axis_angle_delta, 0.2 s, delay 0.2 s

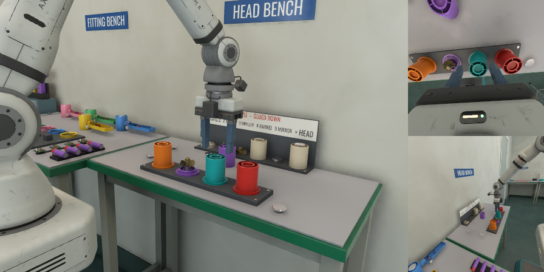R 491 -132 101, 0 0 -100, 0 -100 0, 62. Camera -137 -569 315, 77 59 -24, 61 -79 2

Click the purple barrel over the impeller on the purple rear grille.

position: 7.8 3.2 0.8; rotation: 0.31 0.95 0.03 0.1
